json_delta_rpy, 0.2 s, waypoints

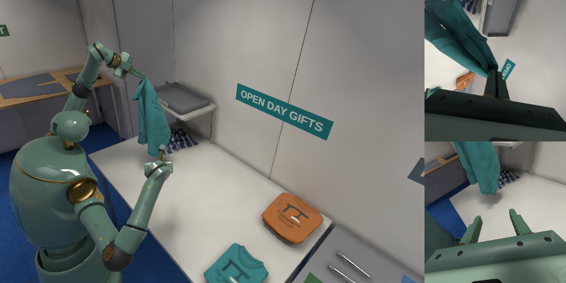R 440 -289 290, 44 74 -50, 86 -51 0, 60. L 546 23 578, 79 -21 -57, 60 11 79, 2. Base. Camera 46 -1057 997, 56 61 -56, 76 -64 5

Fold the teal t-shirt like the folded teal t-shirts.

{"left": {"position": {"x": -0.1, "y": 0.0, "z": 0.2}, "rotation": {"roll": 0.0, "pitch": -0.1, "yaw": 0.0}, "grip": 0.03}, "base": {"forward": 0.0, "left": 0.1, "turn_left": 0.0}}
